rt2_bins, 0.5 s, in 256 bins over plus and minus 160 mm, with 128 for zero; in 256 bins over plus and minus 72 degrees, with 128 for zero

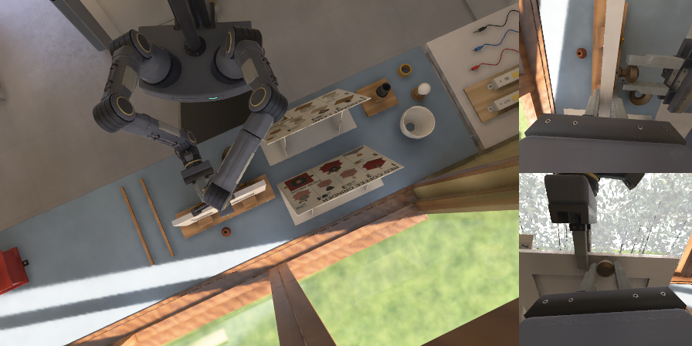R 588 41 242, 93 36 0, 36 -92 13, 30. L 607 97 242, 0 -2 -100, -93 -36 0, 19. Base. Camera 689 227 1520, -14 0 -99, 5 100 0

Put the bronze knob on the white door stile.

0 128 127 130 128 128 128 255 128 128 128 128 128 128 254 128 128 128
